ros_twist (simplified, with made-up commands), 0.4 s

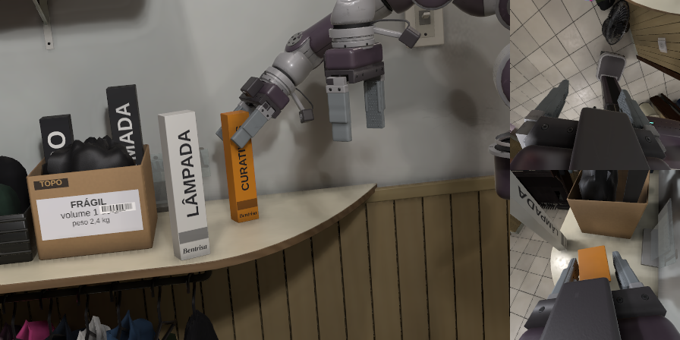R 653 153 167, 38 67 -64, 87 -49 1, 64. L 295 291 221, 0 0 -100, 0 -100 0, 94. Camera -343 1411 449, 59 -78 -21, -81 -58 -9

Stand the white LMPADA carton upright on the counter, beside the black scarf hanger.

right_twist: {linear: {x: -0.008, y: -0.011, z: 0.009}, angular: {x: 0.00, y: 0.00, z: 0.00}}
right_gripper: {position: 0.064}
left_twist: {linear: {x: 0.018, y: 0.008, z: 0.003}, angular: {x: -0.02, y: -0.06, z: -0.02}}
left_gripper: {position: 0.094}
